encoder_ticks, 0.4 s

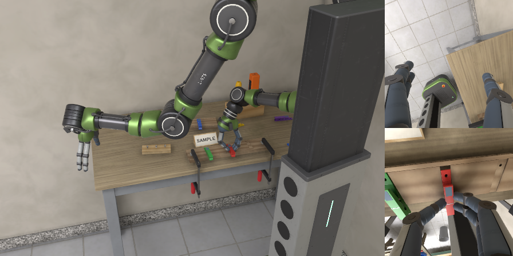R joints -25 3 75 36 -68 120, 403 0 44, -20 -4 -98, -21 -97 9, 11, tips 0 -13 145, 12 16 146, -12 15 146. L joints 53 21 71 44 -88 88, 470 591 164, 10 2 -99, 79 -61 7, 126, tips 0 75 145, 12 -74 147, -12 -74 147. Torso joints 824. Base. Camera -779 784 1038, 75 -38 -53, -46 -89 -1
1769,2084,2906,2462,1280,3415,11,0,-13,145,12,16,146,-12,15,146,2649,2283,2860,2550,1045,3052,126,0,75,145,12,-74,147,-12,-74,147,824,0,0,2048

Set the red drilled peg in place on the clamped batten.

1776,2090,2896,2463,1279,3406,0,0,-4,142,12,7,143,-12,6,143,2649,2283,2861,2550,1044,3052,126,0,75,145,12,-74,147,-12,-74,147,824,0,0,2048
